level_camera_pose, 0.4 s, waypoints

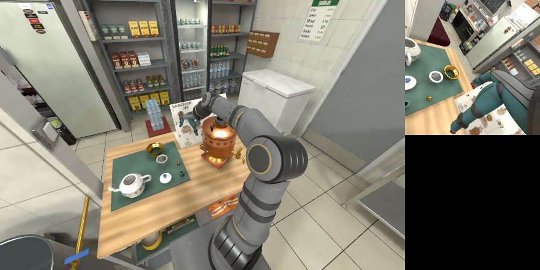R -70 424 528, -7 100 3, -80 -8 59, 81, tips 12 -13 102, 17 88 105, 3 92 105. Base. Camera 1559, 0 66 75, 100 0 0
R483606382493600503420492559081t500500500i500500500m500500500 B500500500

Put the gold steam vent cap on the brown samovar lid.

R463648376507595530403499525081i501503499m500499500
